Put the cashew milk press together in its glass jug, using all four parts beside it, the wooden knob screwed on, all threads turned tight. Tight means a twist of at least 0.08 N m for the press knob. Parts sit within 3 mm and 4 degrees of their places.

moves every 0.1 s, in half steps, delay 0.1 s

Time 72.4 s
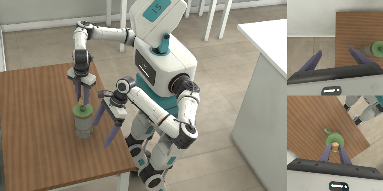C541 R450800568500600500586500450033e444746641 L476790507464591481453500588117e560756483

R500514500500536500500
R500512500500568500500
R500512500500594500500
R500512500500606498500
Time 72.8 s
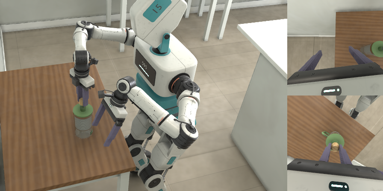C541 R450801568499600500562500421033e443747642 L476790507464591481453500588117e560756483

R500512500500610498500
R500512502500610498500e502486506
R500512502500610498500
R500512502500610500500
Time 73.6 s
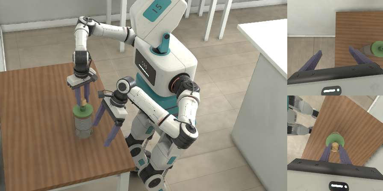C541 R450802568500600500417500443033e445741642 L476790507464591481453500588117e560756482

R500512502500610500500e508480504
R500512502500610500500
R498512502500610500500
R498512502500610500500
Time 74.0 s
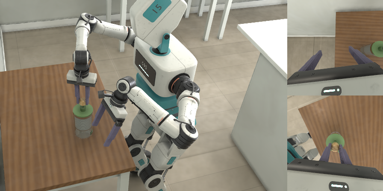C541 R450802568500600500402500522033e447737643 L476790507464591481453500588117e560756483

R500512502500610500500
R500512500502610500500
R500512502502610498500e512478497
R500512502500610498500
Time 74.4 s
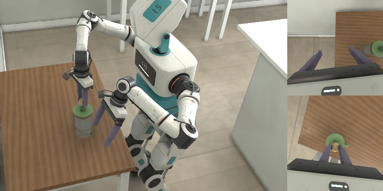C541 R450802568500600500450500586033e448733643 L476790507464591481453500588117e560756483

R500512502500610500500
R500512500502610498500
R500512500502606498500
R500508502500582500500
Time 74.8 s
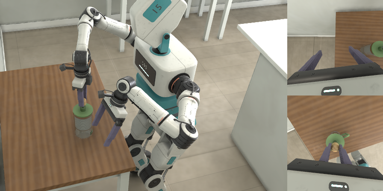C541 R450802568500600500529500596033e451728643 L476790507464591481453500588117e560756483

R498506502500552500510
R498504500500526498500
hold
R500502500
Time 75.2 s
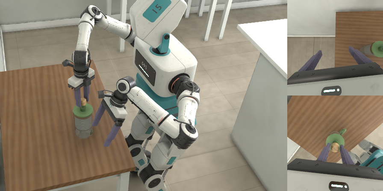C541 R450802568500600500559500581043e453725643 L476790507464591481453500588117e560756483

R500500500500492502500
R500500500500454502500
R502500500500414500500
R500500500500396500500
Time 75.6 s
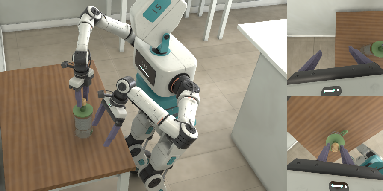C541 R450802568500600500538500592043e452726643 L476790507464591481453500588117e560756483

R498500500500392500500
R500500500500392500500e490516499
R500500500500392500500
R500500500500390500500
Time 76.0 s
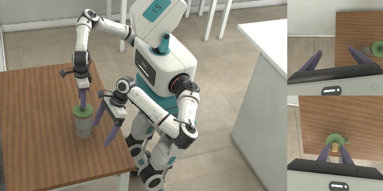C541 R450802568500600500460500591043e449731643 L476790507464591481453500588117e560756483

R500500500500392500500
R500500500500392500500
R500500500500392500500
R500500500498392500500
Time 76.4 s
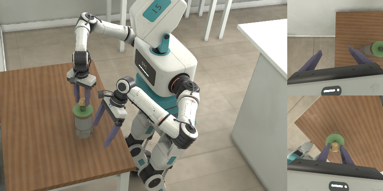C541 R450802568500600500405500533043e447736643 L476790507464591481453500588117e560756483

R500500500498392500500e494514502
R500500500500392500500
R500500500500392500500
R500500500500390500500
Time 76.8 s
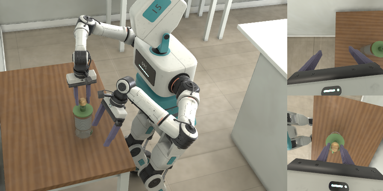C541 R450802568500600500411500454043e445740643 L476790507464591481453500588117e560756483

R500500502500390500500
R500500500500392500500
R500500500500392500500e498508498
R500500498500392500500
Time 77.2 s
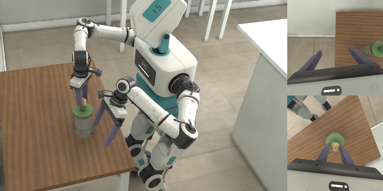C541 R450802568500600500474500404043e444744643 L476790507464591481453500588117e560756483

R500498500500392500500
R500500500500392500500
R500500500500392502500
R500500500500392502500
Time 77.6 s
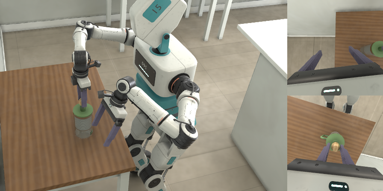C541 R450802568500600500552500415043e443746642 L476790507464591481453500588117e560756483

R500500500500398500500
R500500500500436500500
R500500500500478500500
hold
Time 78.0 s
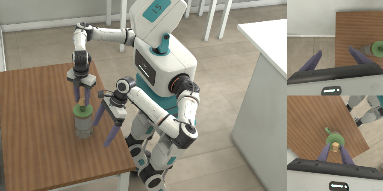C541 R450802568500600500591500458043e443749642 L476790507464591481453500588117e560756483

R500500500500500500460
R500500500500500500460
R500500500500500500460
R500500500500502500466
hold
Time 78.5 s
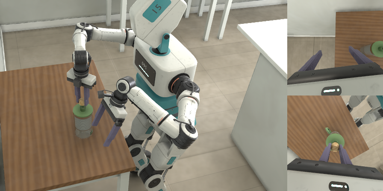C541 R450802568500600500591500459033e443749641 L476790507464591481453500588117e560756483

hold
hold
hold
R500506500500516500500
R500510500500536500500
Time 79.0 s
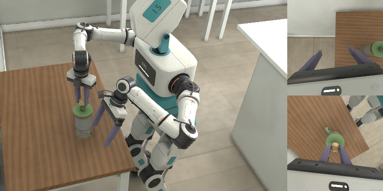C541 R450802568500600500590500457033e443749641 L476790507464591481453500588117e560756483

R500510500500564500500e500494506
R498510500500590498500e502488504
R498510502500602498500
R500510502500602500500
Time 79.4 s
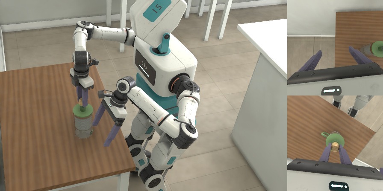C541 R450802568500600500555500417033e443747642 L476790507464591481453500588117e560756482

R500510502500602500500
R498510500500604498500
R498510500500604498500
R500510500500604500500
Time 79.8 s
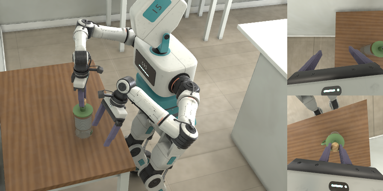C541 R450802568500600500482500402033e444744642 L476790507464591481453500588117e560756483

R500510502500604500500e502488506
R498510502500602500500e504484506
R498510502500602500500e504486504
R498510500500604500500e504488504
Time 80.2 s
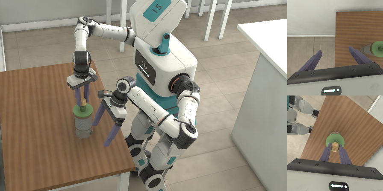C541 R450802568500600500419500441033e445741642 L476790507464591481453500588117e560756483

R498510500500604500500e504488504
R498510502500604500500e504486504
R498510502500604500500
R498510502500604500500
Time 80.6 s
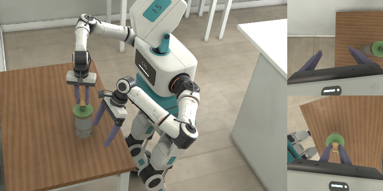C541 R450802568500600500401500515033e446738643 L476790507464591481453500588117e560756483

R498510502500602500500
R500510502500602500500
R500510500502604500500
R498510500502604500500e512480497
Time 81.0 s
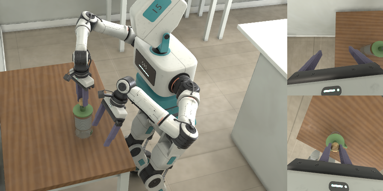C541 R450802568500600500439500579033e447734643 L476790507464591481453500588117e560756482

R498510502500604500500e512478501
R500510502500604500500e510480499
R500510502502602500500e512480497
R500510502502598500500
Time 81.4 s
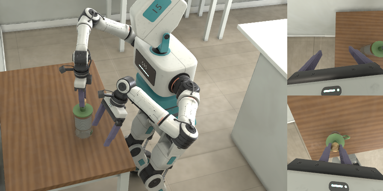C541 R450802568500600500512500599033e450730643 L476790507464591481453500588117e560756483

R498508502500578500500
R498504502500550498510
R498504502500526498500
R500504500
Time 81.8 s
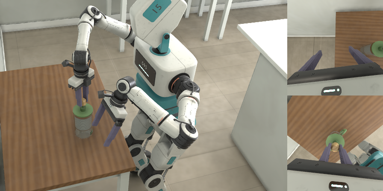C541 R450802568500600499557500582033e452726643 L476790507464591481453500588117e560756483

hold
R500502500502492500500
R500500500500454500500
R500500500500414500500
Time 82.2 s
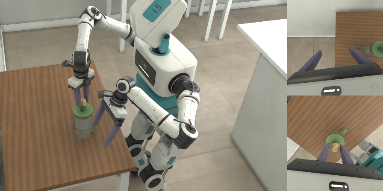C541 R450802568500600500553500585043e452726643 L476790507464591481453500588117e560756483

R500500500500396500500
R500500500500392500500
R500500500498392500500
R500500500498392500500e490516503
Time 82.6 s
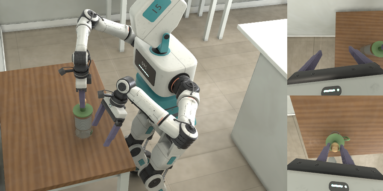C541 R450802568500600500479500598043e449731643 L476790507464591481453500588117e560756483

R500500500500392502500
R500500500500392502500
R500500500500392500500
R500500500500390500500
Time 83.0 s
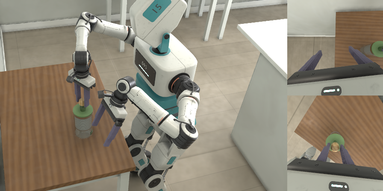C541 R450802568500600500414500551043e447735643 L476790507464591481453500588117e560756482

R500500500500390500500
R500500500500392500500
R500500500500392500500
R500500500500392500500e496512500
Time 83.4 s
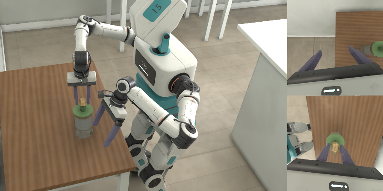C541 R450802568500600500404500472043e445740643 L476790507464591481453500588117e560756482

R500500500500392500500
R500498500500392500500
R500500500500392500500
R500500500500392500500
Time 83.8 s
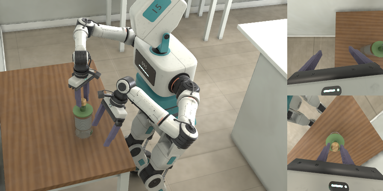C541 R450802568500600500454500411043e444743643 L476790507464591481453500588117e560756482

R500500500500392500500
R500500500500392500500e498508498
R500500500500390500500
R500500500500390500500
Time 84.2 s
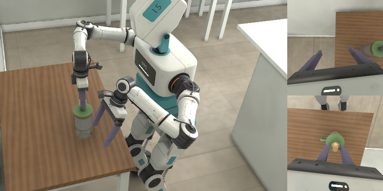C541 R450802568500600500534500406043e443746642 L476790507464591481453500588117e560756482

R500500500500392502500
R500500500500400502500
R500500500500438500500
R500500500500478500500
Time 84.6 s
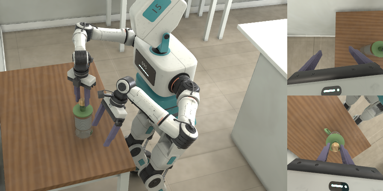C541 R450802568500600500589500455043e443749642 L476790507464591481453500588117e560756482

R500500500
R500500500500500500460
R500500500500500500460
R500500500500500500460
hold
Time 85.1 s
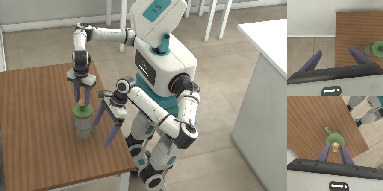C541 R450802568500600500591500459043e443749642 L476790507464591481453500588117e560756482

R500500500500500500460
hold
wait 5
R500506500500518500500
R500510500500538500500
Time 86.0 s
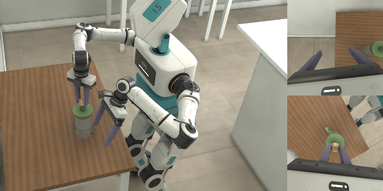C541 R450802568500600500590500457033e443749642 L476790507464591481453500588117e560756482

R500510500500564500500
R498510500500588498500e502490502
R498510500500600498500
R500510502500604500500
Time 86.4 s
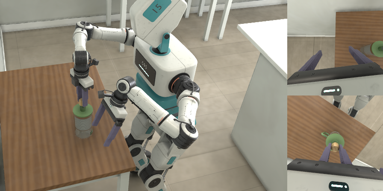C541 R450802568500600500556500417033e443747642 L476790507464591481453500588117e560756482

R500510502500604500500
R498510502500604498500
R498510500500604498500
R498512500500604500500
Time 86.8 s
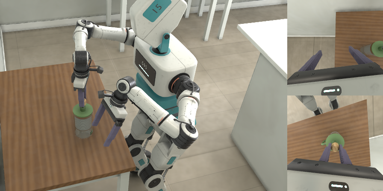C541 R450802568500600500482500402033e444745642 L476790507464591481453500588117e560756482

R500512502500602500500e504484504
R498510502500602500500
R498510502500604498500
R498512502500604500500
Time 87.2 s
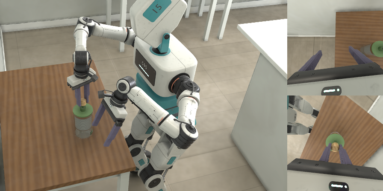C541 R450802568500600500419500442033e445742642 L476790507464591481453500588117e560756482

R500512502500604500500
R500512502500604500500
R498512502500602498500
R498512502502602498500
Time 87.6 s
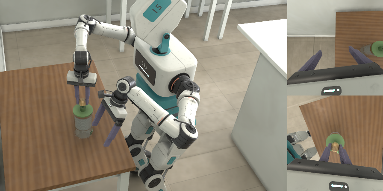C541 R450802568500600500401500515033e446739643 L476790507464591481453500588117e560756483

R500512502502604500500e508480500
R500512502500604500500e510476503
R500512502500604498500
R500512502502602498500
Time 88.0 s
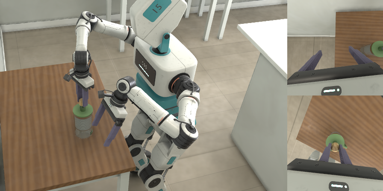C541 R450802568500600499439500580033e447734643 L476790507464591481453500588117e560756482

R500512502502602498500
R500512502500604498500
R500512502500604500500
R500510502502598500500
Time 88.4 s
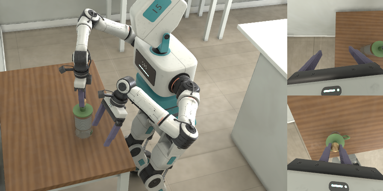C541 R450802568500600500512500599033e449731643 L476790507464591481453500588117e560756483

R500508502500576498500
R500504502500550498510
R500504500500526500500
hold
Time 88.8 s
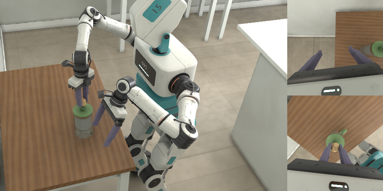C541 R450802568500600500557500582033e451728643 L476790507464591481453500588117e560756483

hold
R500502500500492500500
R500500500500456500500
R500498500500414500500
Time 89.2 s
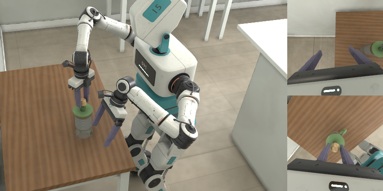C541 R450803568500600500553500585043e451728643 L476790507464591481453500588117e560756483

R500500502500396500500
R500500500500392500500e490518499
R500500500500392500500
R500500500500392500500
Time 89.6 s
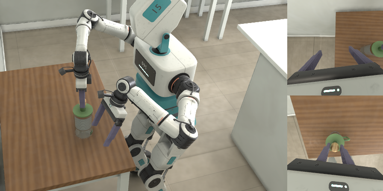C541 R450802568500600500479500598043e449732643 L476790507464591481453500588117e560756483

R500500500500392500500
R500500500500390500500
R500500500500392500500
R500500500500392500500
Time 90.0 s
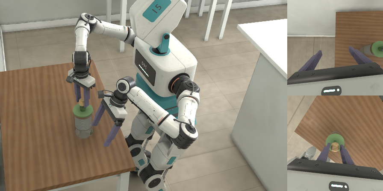C541 R450802568500600500414500551043e447737643 L476790507464591481453500588117e560756483

R500500500500392500500e496512500
R500500500500392500500
R500500500500392500500
R500500500500392500500
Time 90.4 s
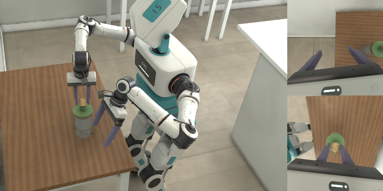C541 R450802568500600500404500473043e445740643 L476790507464591481453500588117e560756483

R500500500500392500500
R500500500500390500500
R500500500500390500500
R500500500500392500500e498506500
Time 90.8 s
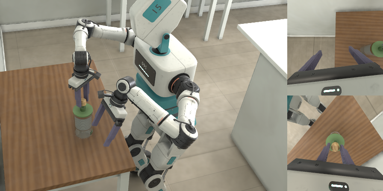C541 R450802568500600500455500411043e444744642 L476790507464591481453500588117e560756483

R500500500500392500500
R500500500500392500500
R500500500500392500500
R500500500500392500500
